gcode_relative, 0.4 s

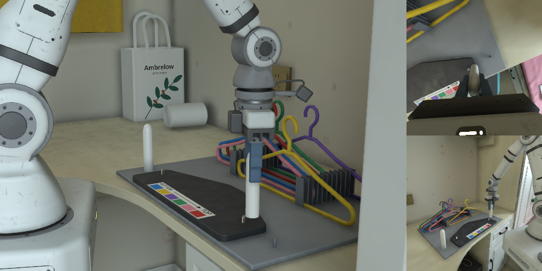R 453 79 128, 0 0 -100, -2 -100 0, 24. Base. Camera 225 -839 413, 14 96 -22, 99 -15 0

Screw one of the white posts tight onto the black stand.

G91 G1 X-6.9 Y15.1 Z-0.5 A0.0 B0.0 C0.0 S0.5
